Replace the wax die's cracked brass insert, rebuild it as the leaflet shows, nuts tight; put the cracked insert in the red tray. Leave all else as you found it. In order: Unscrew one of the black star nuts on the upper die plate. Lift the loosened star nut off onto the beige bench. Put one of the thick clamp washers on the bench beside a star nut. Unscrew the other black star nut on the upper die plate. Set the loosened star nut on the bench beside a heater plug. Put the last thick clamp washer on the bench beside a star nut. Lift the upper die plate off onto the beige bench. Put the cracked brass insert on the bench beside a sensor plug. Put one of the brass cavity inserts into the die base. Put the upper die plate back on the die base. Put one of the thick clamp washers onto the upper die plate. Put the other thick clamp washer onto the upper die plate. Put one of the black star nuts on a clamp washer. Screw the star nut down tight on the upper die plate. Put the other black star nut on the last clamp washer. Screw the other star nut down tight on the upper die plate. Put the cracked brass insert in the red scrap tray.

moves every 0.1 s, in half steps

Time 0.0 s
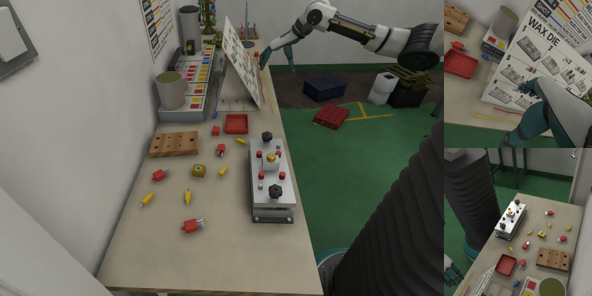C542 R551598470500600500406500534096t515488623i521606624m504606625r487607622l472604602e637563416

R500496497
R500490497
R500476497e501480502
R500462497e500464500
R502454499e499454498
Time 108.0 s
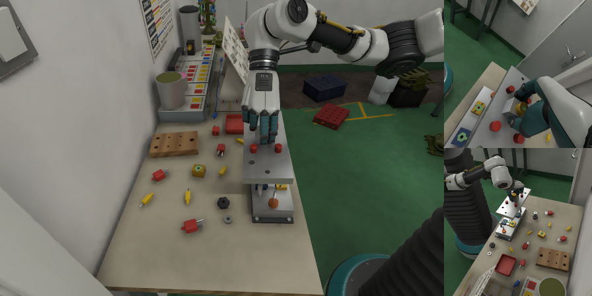C542 R522586357500600500486500401024t515528624i525566625m508567625r490543556l478542551e601553388

R450442446498518501500
R447452440498522501500
R448464434500524500500t506537483
R453474430501526502500
R457484427501528502500
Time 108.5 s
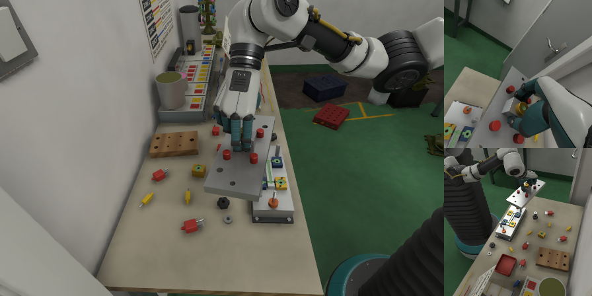C542 R508579342500600500468500405024t516528624i525566625m508567625r490543556l478542551e590553371

R463494424501532502500
R472508423501534502500
R482518422500536503500
R492530428500538503500
R498538433500540503500
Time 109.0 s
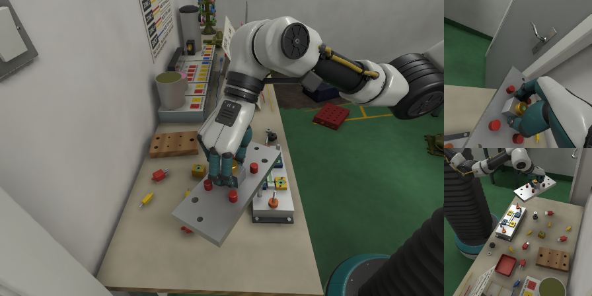C542 R502586324500600500441500419024t517528624i525566625m508566625r490543556l478542551e590558353

R504546441501542502500
R508550448501542502500
R509552457501542502500
R510552464500540503500
R508554471500540503500
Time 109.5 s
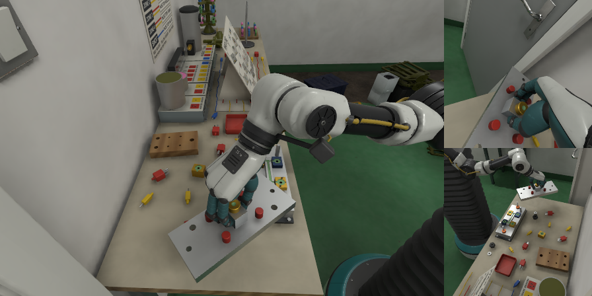C542 R503600313500600500417500444024t517528624i525566625m508566625r490543556l478542551e599565339

R507556477498540501500
R506554482501542502500
R506552485501540502500
R506550488501538502500
R504548492501534502500
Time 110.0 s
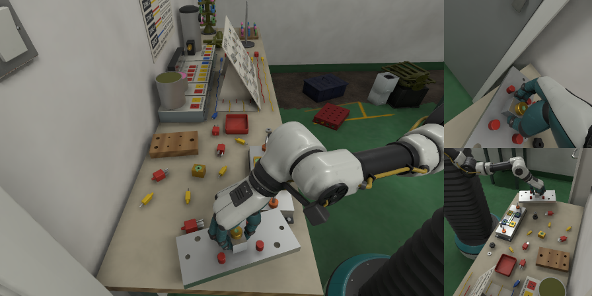C542 R504616309500600500403500474024t517528624i525566625m508566625r490543556l478542551e605568331

R503542495501528502500
R505536496500522503500
R503530498498514501500
R502524499500508500500
R502514499
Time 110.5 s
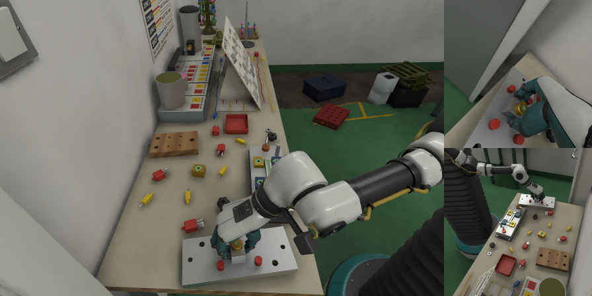C542 R504627309500600500401500488024t517528624i525566625m508566625r490543556l478542551e606568328

R502506499
R504500499
R502502499t502522493i498490497m498489496
Rt500502500i500499500m500499500
Rt500498500i500502500m500502500
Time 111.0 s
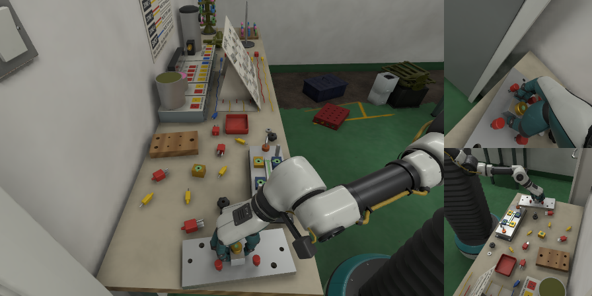C542 R503629309499600500401499488026t517526625i525567625m508567626r490543556l478542551e605567328

Rt500497500i500504500m501504500
Rt500491499i500509499m500509499r500499502l500499501
R506500501t499489499i500511500m499511500l500498503
Rt499492500i499506500m499507500r500498506l501498506
Rt499497500r500499504l501499503
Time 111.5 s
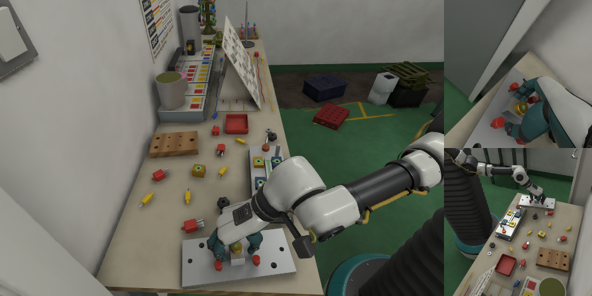C542 R504629309500600500401500488048t516515624i524578625m507578625r490541560l478540555e605567328

Rt499501500m499500500l500500502
Rr500500502l500500502
Rt499501500
Rr500500502
Rr500500502l500500502
Rt500499500i500502500m500501500r500500502
R502488499
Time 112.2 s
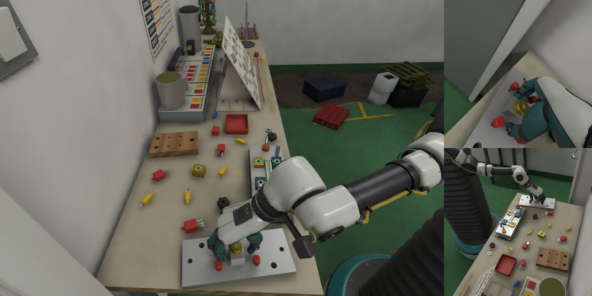C542 R504629309500600500401500488047t515516624i524578625m506578625r490541565l478540559e605567328

R502474499r500499501l501499501
R506452501500494500500r500499501
R509432505500486500500
R517418522500470503500
R529412541500452503500
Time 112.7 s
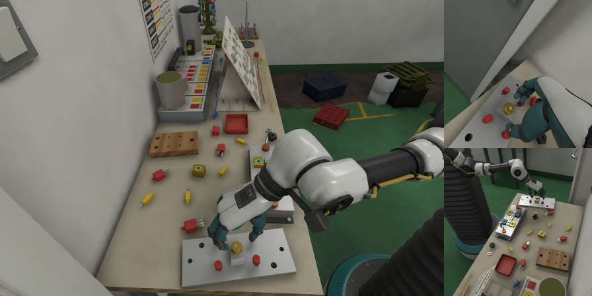C542 R506616311499600500403499475048t515515624i524579625m506579625r490540566l479539560e607569330

R548424564500434500500
R560436583500424500500
R571458597500420500500
R575474602498420501500
R578492602497418500500
